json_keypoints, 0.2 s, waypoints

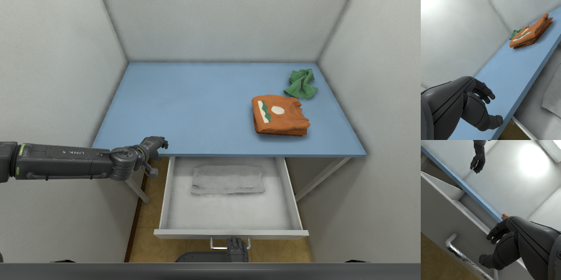R 191 -68 770, 51 0 -86, 86 0 51, 30, tips 13 18 105, 18 61 105, 3 61 105, -11 61 102, -23 63 92. L 487 179 912, 24 -9 -97, -91 33 -26, 33, tips 13 -16 105, 18 -62 105, 3 -62 105, -11 -62 102, -24 -63 92. Base. Head 0 54. Camera 124 1 1499, 58 0 -81, 0 -100 0
{"right": {"points": [130.5, -67.6, 873.1, 169.5, -67.7, 756.8, 212.8, -67.6, 782.2], "thumb": [12.6, 17.9, 104.7], "index": [17.8, 60.8, 105.5], "middle": [3.3, 60.5, 105.4], "ring": [-10.9, 61.1, 102.1], "little": [-23.0, 63.2, 91.5]}, "left": {"points": [457.9, 189.9, 1027.5, 462.6, 187.6, 904.8, 510.7, 170.4, 918.3], "thumb": [12.5, -16.3, 104.6], "index": [18.0, -61.9, 105.5], "middle": [3.1, -61.8, 105.1], "ring": [-10.8, -61.7, 102.5], "little": [-23.6, -63.3, 91.9]}, "base": [0.0, 0.0, 0.000], "head": [0.000, 0.951]}

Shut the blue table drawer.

{"right": {"points": [131.3, -66.0, 839.9, 169.9, -66.2, 723.5, 213.5, -66.0, 748.9], "thumb": [12.5, 17.1, 104.7], "index": [17.8, 61.2, 105.5], "middle": [3.3, 61.1, 105.5], "ring": [-10.9, 61.5, 102.2], "little": [-23.0, 63.0, 91.6]}, "left": {"points": [457.8, 189.8, 1027.5, 462.5, 187.7, 904.6, 511.0, 170.3, 918.4], "thumb": [12.8, -16.3, 104.2], "index": [18.1, -61.9, 105.5], "middle": [3.0, -61.9, 105.1], "little": [-23.5, -63.4, 91.9]}, "base": [0.1, -0.1, 0.000]}
